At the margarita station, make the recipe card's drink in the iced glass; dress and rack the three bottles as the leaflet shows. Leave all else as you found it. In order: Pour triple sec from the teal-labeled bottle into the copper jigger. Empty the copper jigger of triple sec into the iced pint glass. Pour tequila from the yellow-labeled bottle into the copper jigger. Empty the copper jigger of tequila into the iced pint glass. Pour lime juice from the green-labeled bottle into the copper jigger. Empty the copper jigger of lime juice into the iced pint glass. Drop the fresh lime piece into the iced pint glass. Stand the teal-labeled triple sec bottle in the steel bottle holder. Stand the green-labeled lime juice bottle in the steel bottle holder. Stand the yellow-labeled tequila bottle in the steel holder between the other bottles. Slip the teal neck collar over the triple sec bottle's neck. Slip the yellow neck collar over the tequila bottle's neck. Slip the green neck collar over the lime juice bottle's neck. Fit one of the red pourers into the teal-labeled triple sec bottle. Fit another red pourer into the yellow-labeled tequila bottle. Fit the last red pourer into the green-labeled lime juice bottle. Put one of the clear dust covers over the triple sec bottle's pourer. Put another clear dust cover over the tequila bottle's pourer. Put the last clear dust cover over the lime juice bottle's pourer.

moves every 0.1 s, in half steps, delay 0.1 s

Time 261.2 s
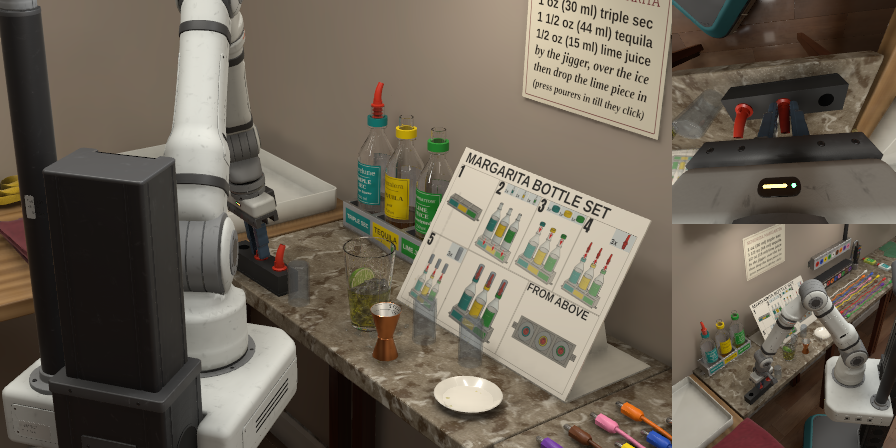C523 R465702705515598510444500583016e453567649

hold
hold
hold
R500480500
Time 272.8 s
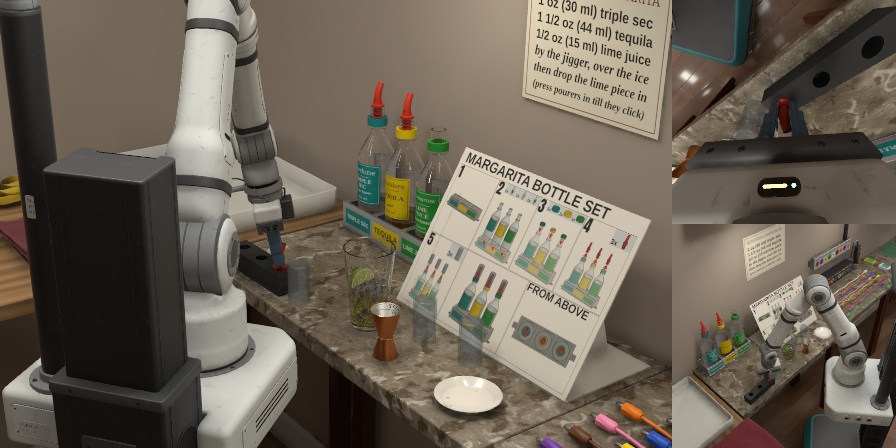C523 R475701693517599501493500600015e457565644

R525418511500502500500
R555414524498504498500
R580420537495504497500
R596424544
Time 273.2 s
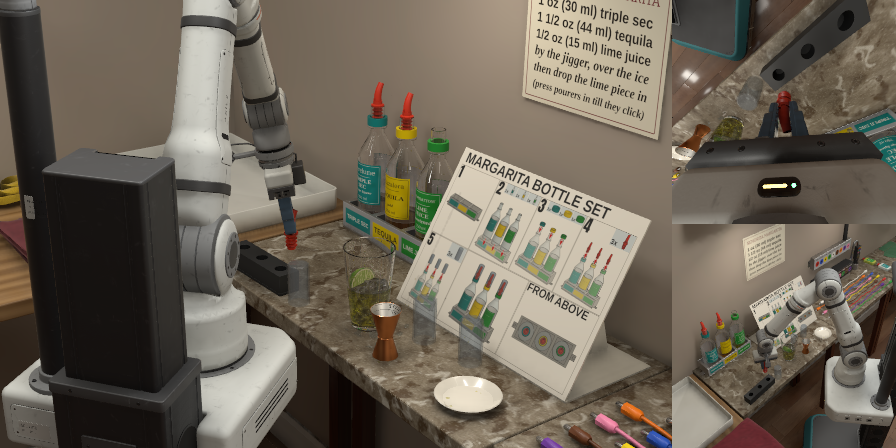C523 R482684696518598500494501600015e457560634

R598426543495502497500
R597424539
R597424539498502498500
R599424539
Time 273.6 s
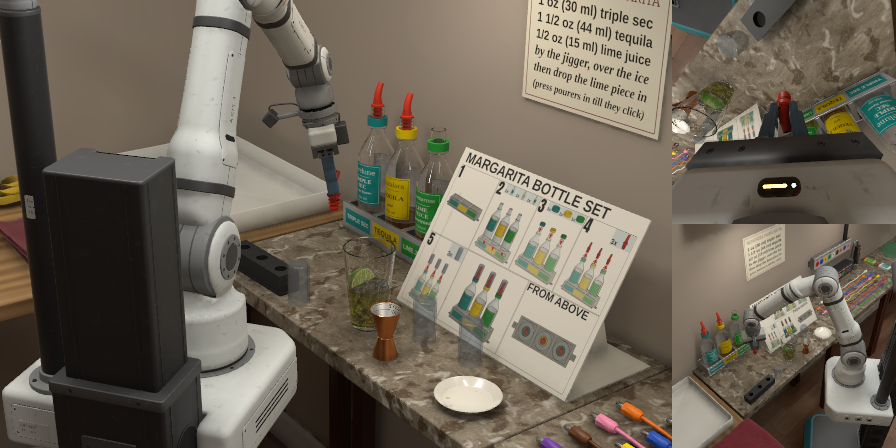C523 R502669704519598497496504600015e463561634

R599422539
R597422538502500502500
R595420538505500503500
R592418536505498505500
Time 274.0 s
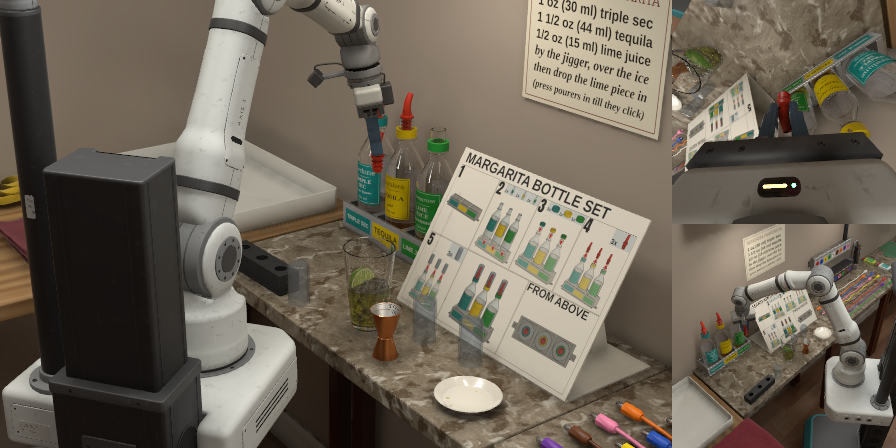C523 R522653712517598497496503600015e470563637

R590418537505498505500
R590424533504496501500
R586436528503496497500
R568452519501496496500
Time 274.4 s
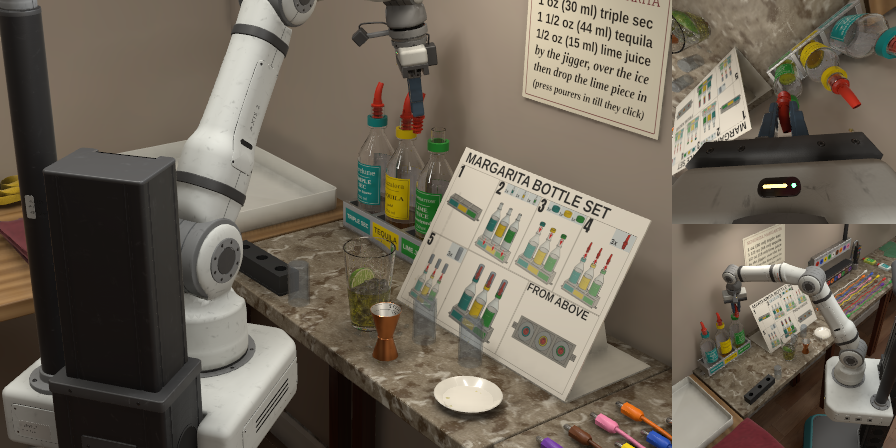C523 R538638719515599500495501600015e479569642

R546470512501498496500
R522486507
hold
hold
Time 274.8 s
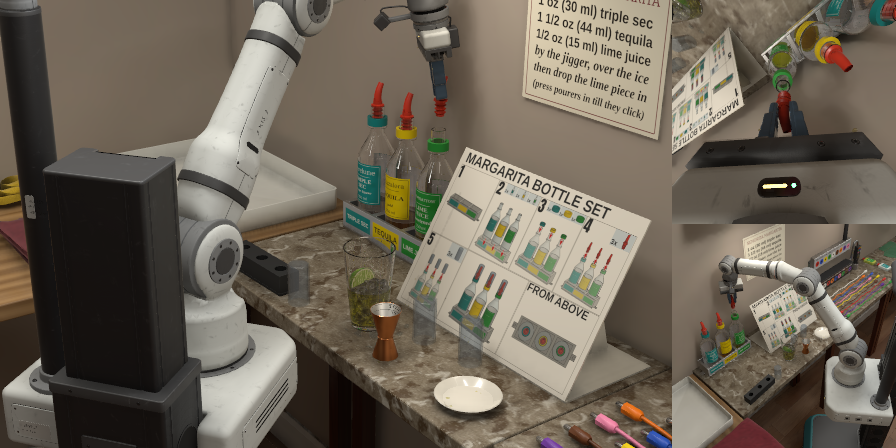C523 R549631722517599501493500600015e485573646

hold
R500514498498498500500
R502528498497498503500
R502540498497500503500
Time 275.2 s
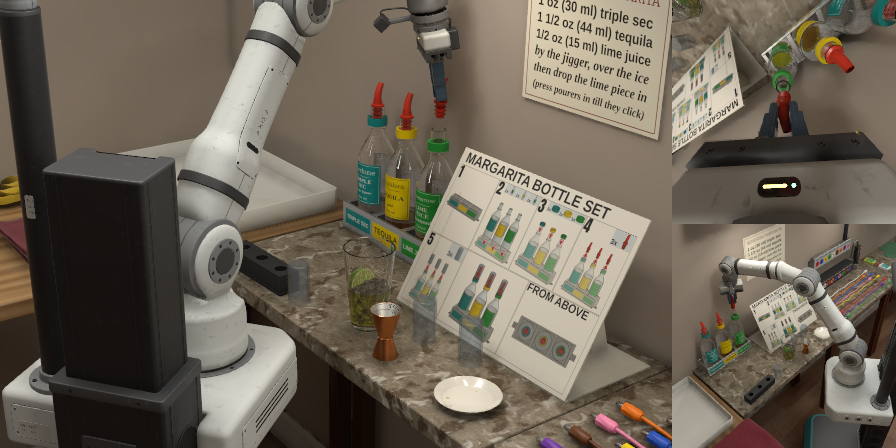C523 R549633721517599501492501600015e485573646

R500540500497502503500
R500534498
R500528500
R500522498
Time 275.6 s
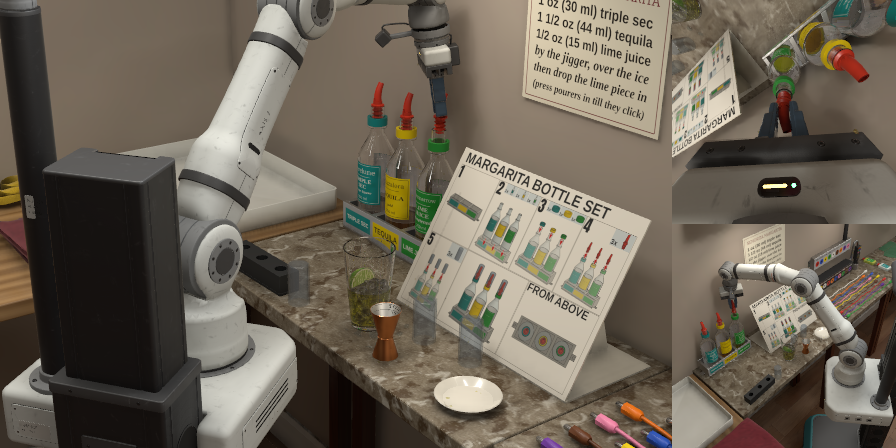C523 R549639721516599499493502600016e486575648

hold
hold
hold
hold
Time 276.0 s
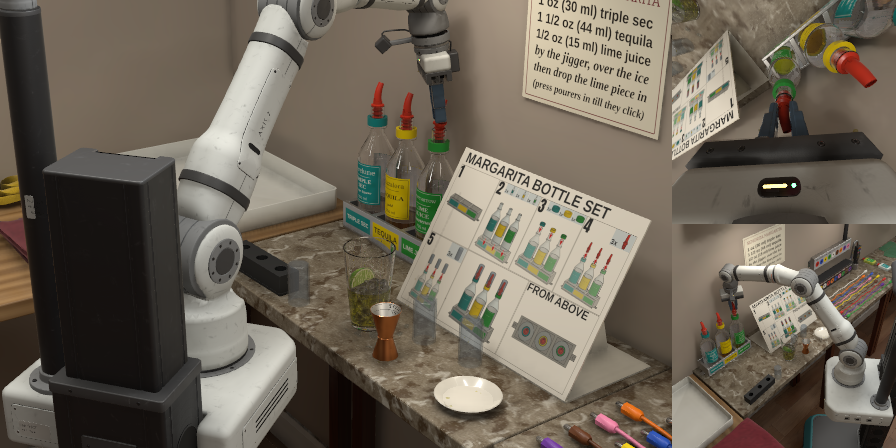C523 R549642721515599499493502600016e486575648

hold
R500512500
R500524500
R502530500
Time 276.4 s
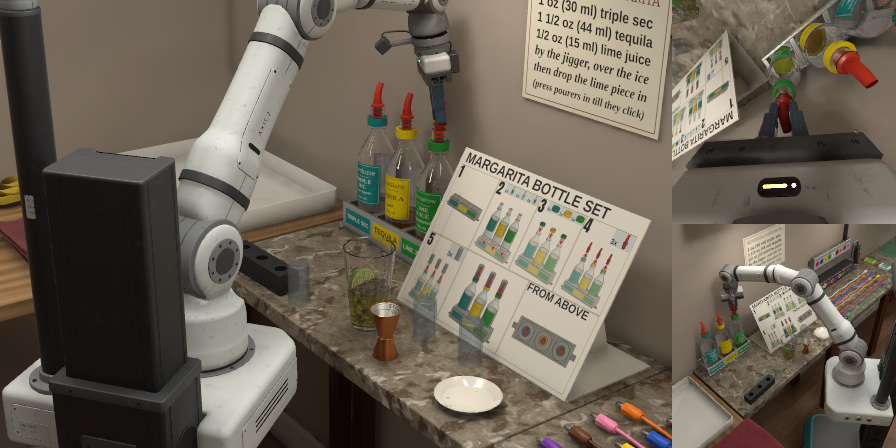C523 R549642721515599499493502600016e486575648

R502526500
R500530500
R502536502
R502538502
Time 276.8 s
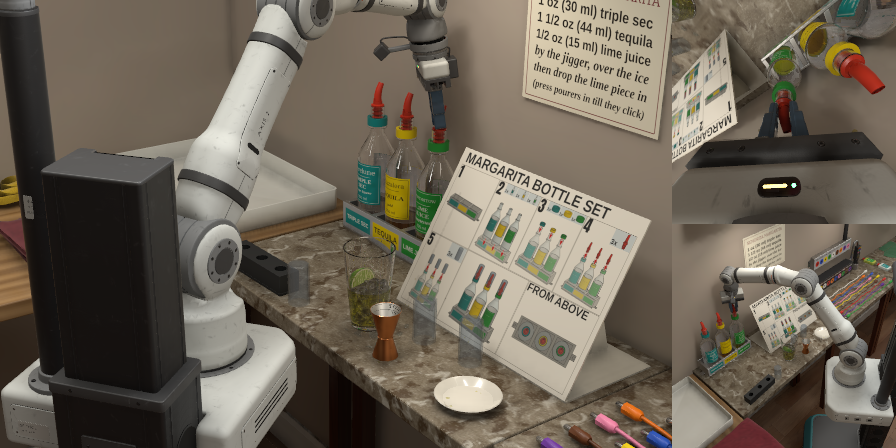C523 R548645721516599499493502600016e486575648

hold
hold
R504514499
R504496499
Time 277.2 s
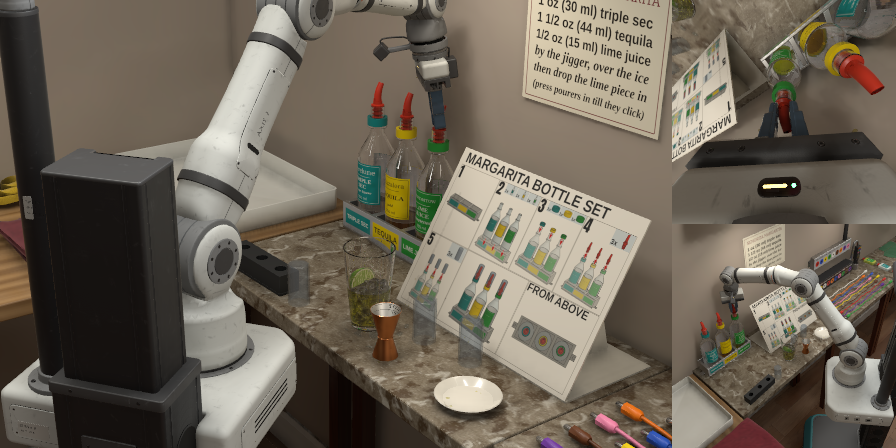C523 R548645721516599499493502600016e486575648

R502490500
hold
hold
hold
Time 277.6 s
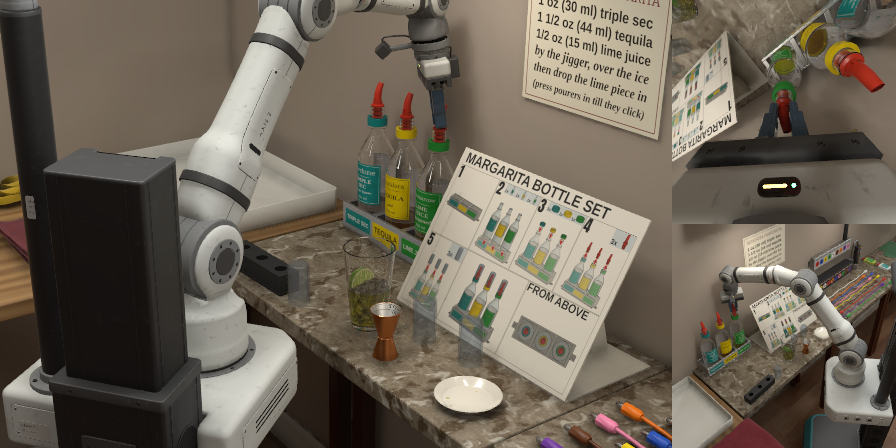C523 R549644721515599498493503600016e486575648

hold
R500500498
hold
hold
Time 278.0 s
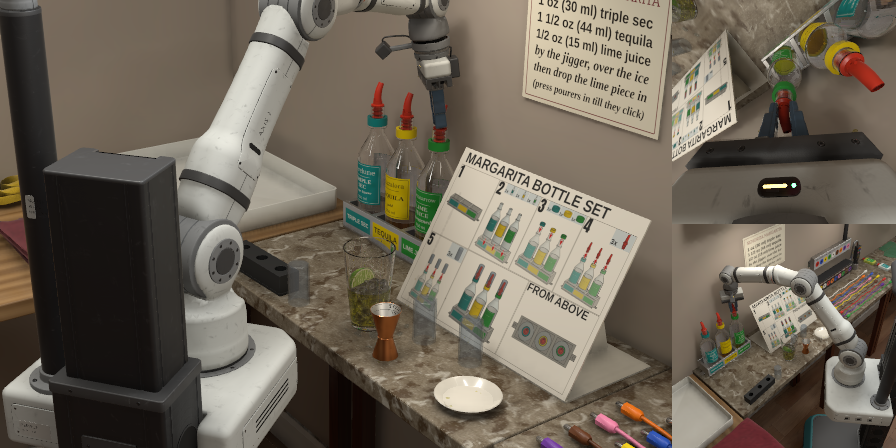C523 R549645721515599499493502600016e486575648

hold
hold
hold
hold
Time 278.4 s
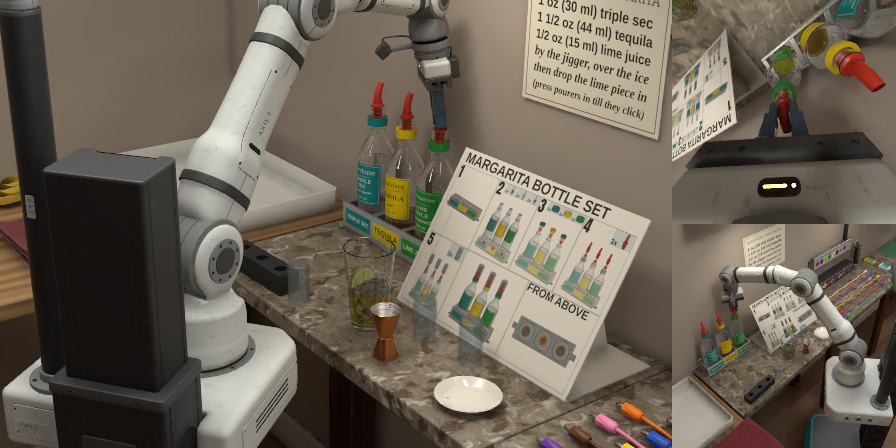C523 R549645721515599499493502600016e486575648

hold
R500500500500500500516
hold
hold
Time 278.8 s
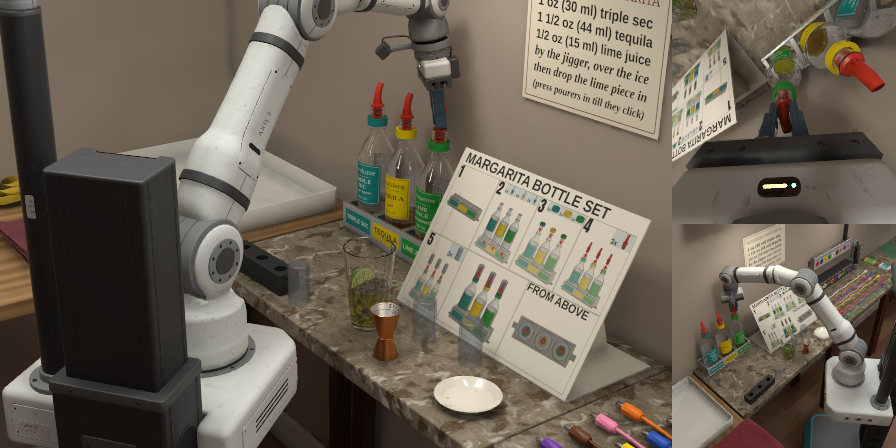C523 R549645721515599499493502600016e486575648

R500500498
hold
hold
hold
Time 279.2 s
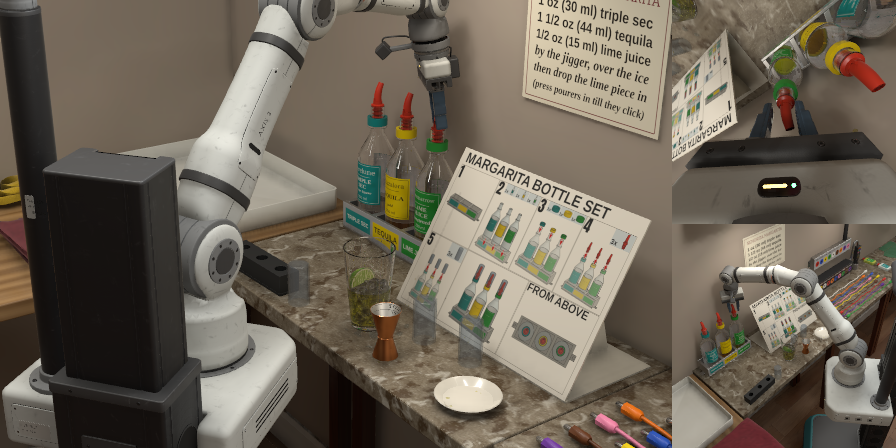C523 R549645721515599499493502600032e486575648

hold
R500478500
R498454500500500500520
R489434496502502500500
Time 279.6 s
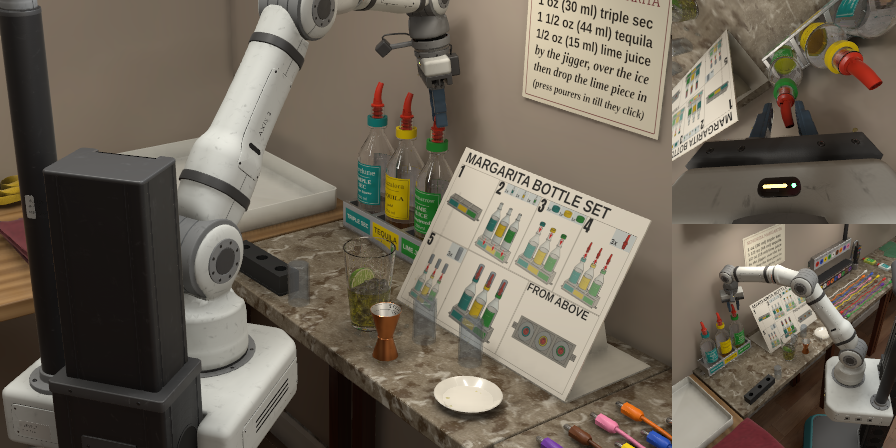C523 R549642721515599499493502600032e486575648

R475438489502508500500
R447470473502520498500
R419510459501530496500
R404542448501538494500
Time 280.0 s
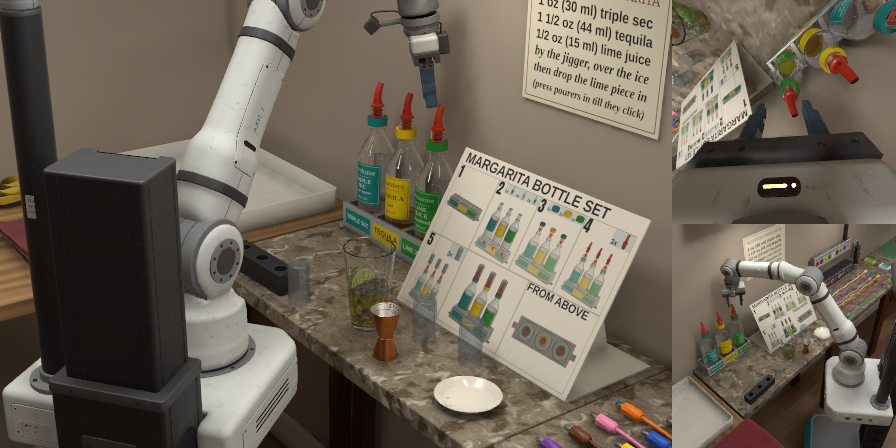C523 R544633719516599499500501600051e482571644

R405558442499540494500
R410572438497542497500
R414576439497542497500
R418578439497540497500
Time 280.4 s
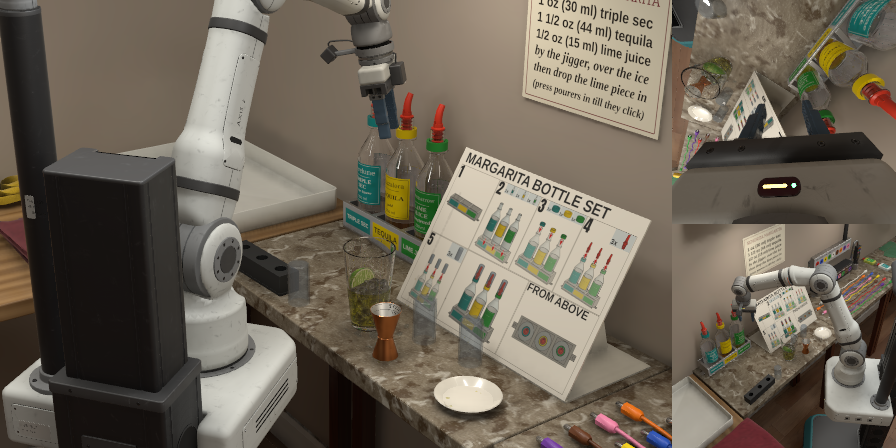C523 R525644708519598494527501596052e470562634

R418580439497540497500
R420580438497540497500
R420580438497540497500
R420582438497540495500
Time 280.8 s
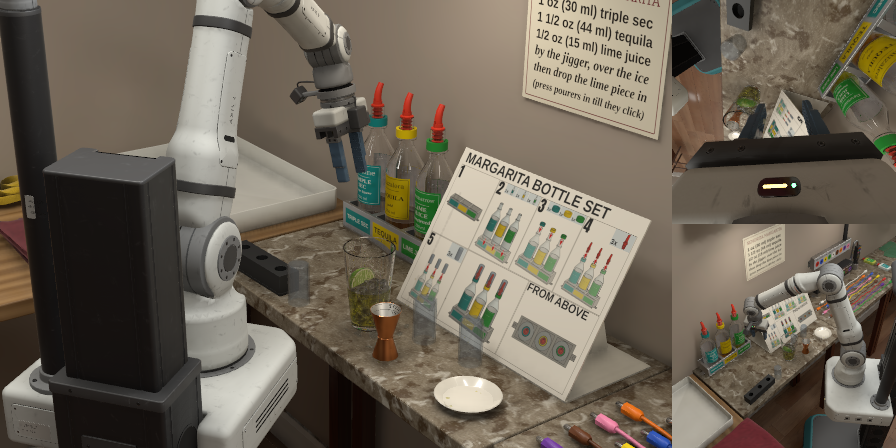C523 R506662694520597486555501583052e464559629

R421582440497540495500
R424576443495538495500
R433568448495536497500
R450552460495528497500
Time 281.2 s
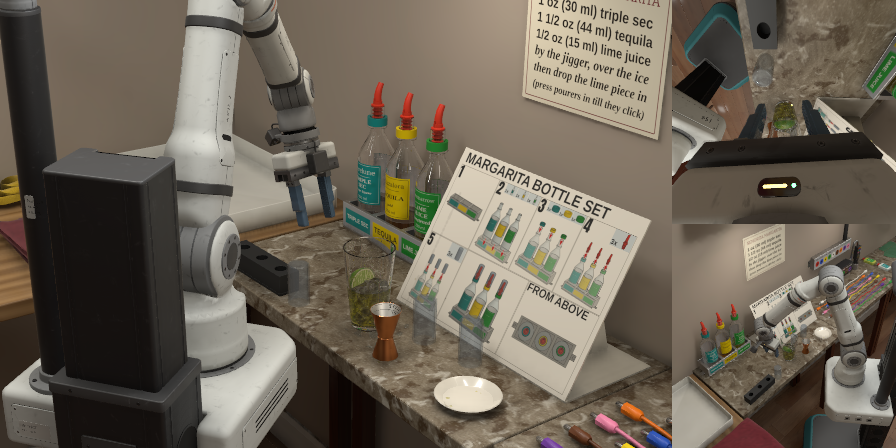C523 R490679682519596478576500565052e460559630

R467536473496518499500
R483518487498508500500
R493506497500504500500
R500500500
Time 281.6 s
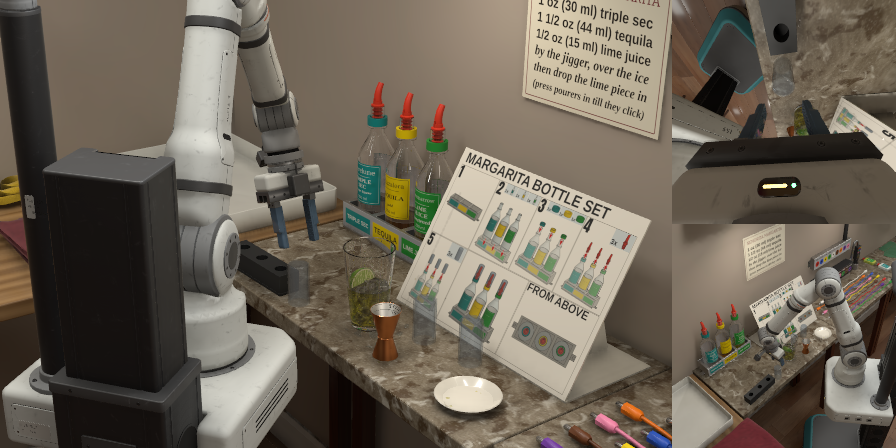C523 R484685677517595475583500556052e459560633

hold
hold
hold
hold
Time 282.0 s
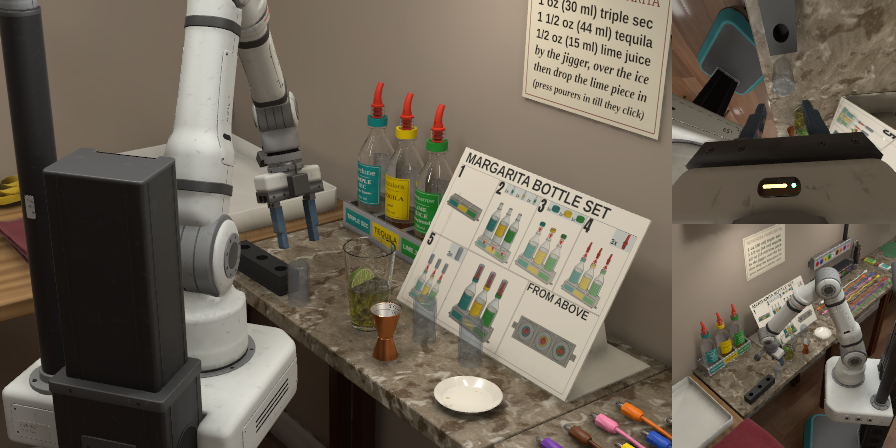C523 R484685677517595475583500556052e459560633

hold
hold
hold
hold
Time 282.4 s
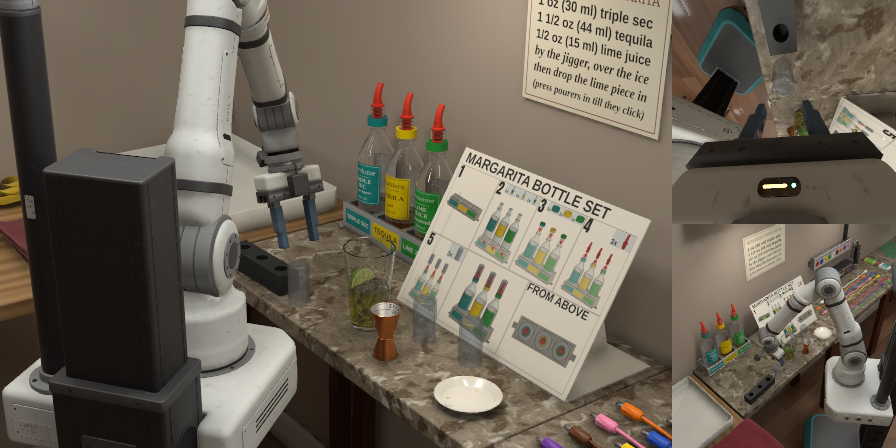C523 R484685677517595475583500556052e459560633

hold
hold
hold
hold
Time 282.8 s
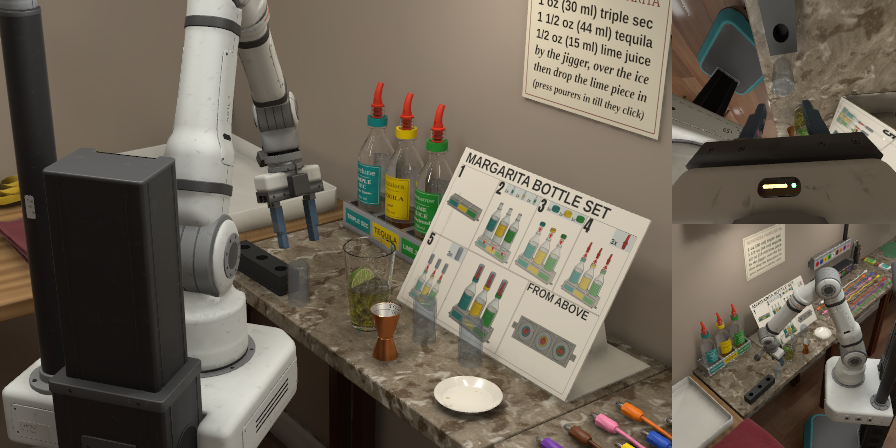C523 R484685677517595475583500556052e459560633

R500516500
R500536500
R502554500
R502562500
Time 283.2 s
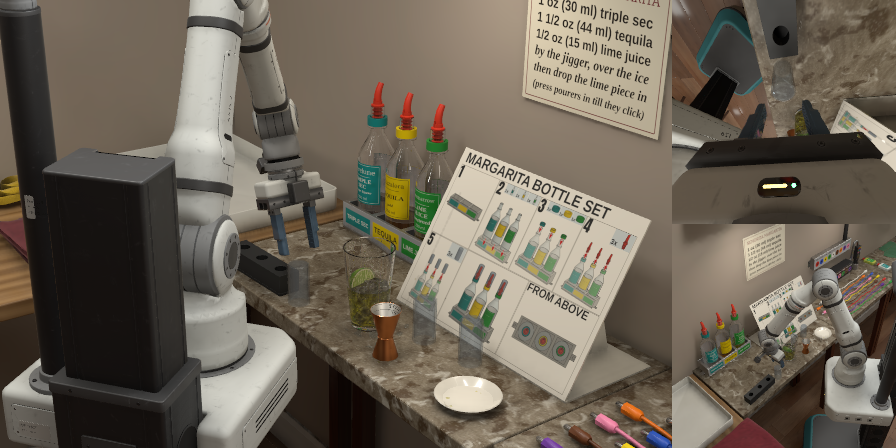C523 R484689677517595475583500556052e459561636

R502556498
R500544500
R500524500
hold
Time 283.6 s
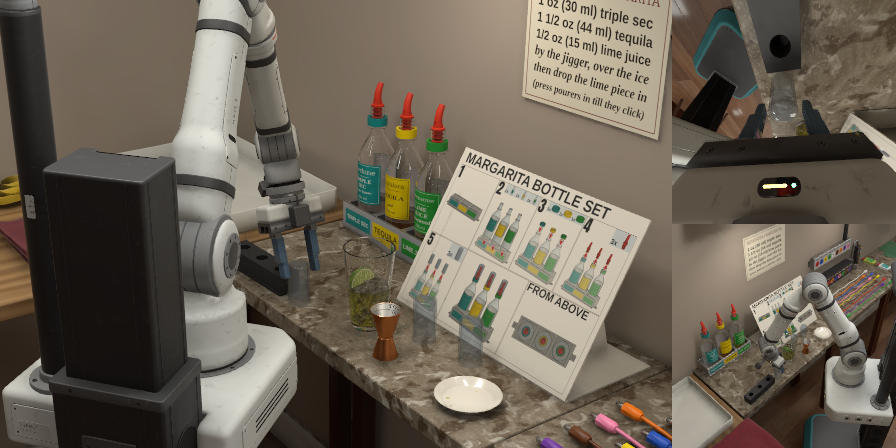C523 R485700677517595474583500556052e462566645

hold
R500498500500500500497
hold
hold
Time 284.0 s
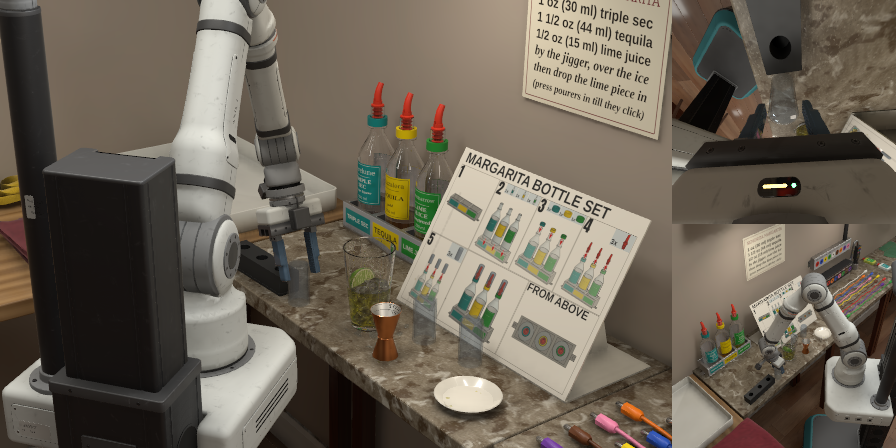C523 R485701677517595475583500556051e462566645

R500500500500500500497
hold
R500500500500500500497
hold
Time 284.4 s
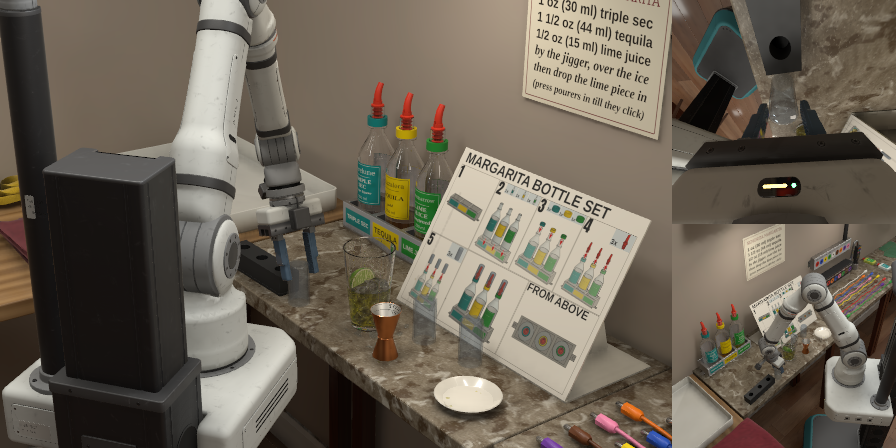C523 R485701677517595474583500556045e462566646

R500498498500500500497
hold
R500500500500500500497
hold
